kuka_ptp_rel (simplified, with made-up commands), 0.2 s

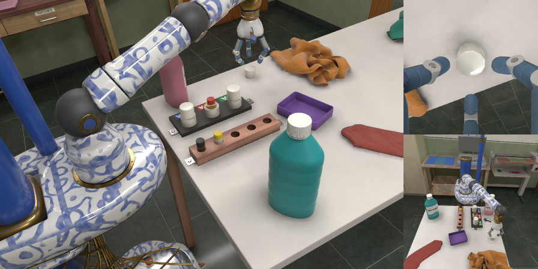R joints -6 69 45 39 -41 83 -90, 662 221 74, 0 1 -100, -54 84 1, 54, tips 0 -35 146, 30 18 146, -30 18 146. Torso joints 586. Base. Camera 60 -683 669, 29 70 -65, 88 -47 -11

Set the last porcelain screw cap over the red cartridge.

PTP_REL {A1 0.04, A2 0.24, A3 -0.10, A4 0.20, A5 -0.05, A6 -0.40, A7 0.06}
GRIP(54.1)
